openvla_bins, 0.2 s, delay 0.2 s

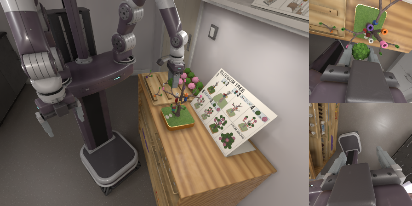R -309 75 553, -6 76 65, -71 42 -56, 94. L 96 -107 836, -5 76 64, 29 63 -72, 49. Base. Camera 701, 6 -76 -65

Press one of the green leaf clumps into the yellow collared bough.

128 128 128 128 128 128 255 128 143 105 128 135 134 106 128 128 128
